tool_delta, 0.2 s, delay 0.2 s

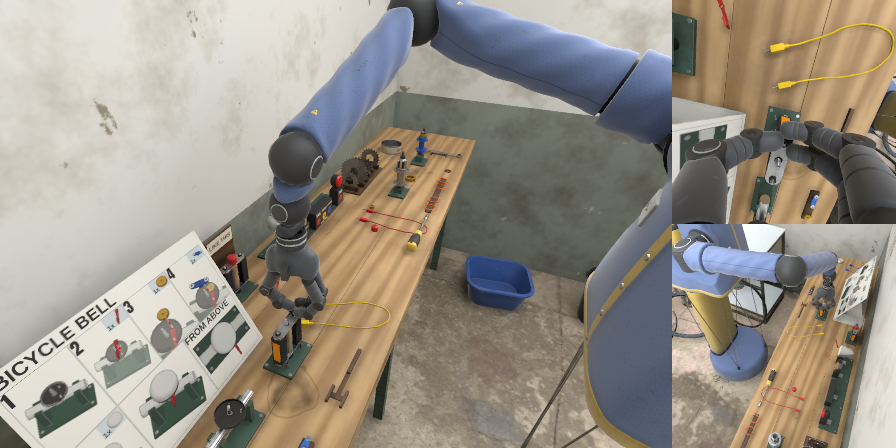R -78 624 626, 0 100 -1, 97 0 -25, 0, tips 0 -12 159, 15 5 158, -15 13 161. Base. Camera 736, 1 54 84, 100 -2 0

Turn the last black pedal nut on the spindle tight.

R496495500500500410500t500504499i500502502m500496499 B500500500
